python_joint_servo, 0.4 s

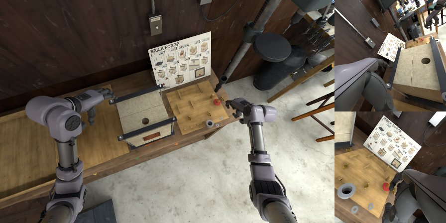R joints 11 20 83 37 -61 -27, 530 -374 142, -1 1 -100, 93 36 -1, 18, tips 16 23 108, 23 70 110, 5 43 74, -11 40 66, -27 38 59. L joints 9 20 131 36 -100 -8, 450 270 361, 0 0 -100, -86 50 0, 96, tips 15 25 117, 27 -118 116, 5 -119 117, -17 -119 114, -42 -113 95. Torso joints 786. Base. Head 0 68. Camera 216 0 934, 37 0 -93, 0 -100 0
right.servo_j([0.195, 0.358, 1.449, 0.638, -1.073, -0.473])
right.gripper.move(0.018)
right.move_thumb(0.016, 0.023, 0.108)
right.move_index(0.023, 0.070, 0.110)
right.move_middle(0.005, 0.043, 0.074)
right.move_ring(-0.011, 0.040, 0.066)
right.move_little(-0.027, 0.038, 0.059)
left.servo_j([0.154, 0.345, 2.294, 0.624, -1.750, -0.137])
left.gripper.move(0.096)
left.move_thumb(0.015, 0.025, 0.117)
left.move_index(0.027, -0.118, 0.116)
left.move_middle(0.005, -0.119, 0.117)
left.move_ring(-0.017, -0.119, 0.114)
left.move_little(-0.042, -0.113, 0.095)
torso.move(0.786)
base.move(0.000, 0.000, 0.000)
head.move(-0.001, 1.195)

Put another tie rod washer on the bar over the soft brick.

right.servo_j([0.282, 0.297, 1.094, 0.676, -0.847, -0.667])
right.move_thumb(0.016, 0.023, 0.109)
right.move_middle(0.005, 0.044, 0.074)
right.move_little(-0.027, 0.037, 0.059)
left.servo_j([0.154, 0.346, 2.294, 0.626, -1.750, -0.136])
left.move_index(0.028, -0.119, 0.116)
left.move_middle(0.005, -0.120, 0.118)
left.move_little(-0.042, -0.114, 0.094)
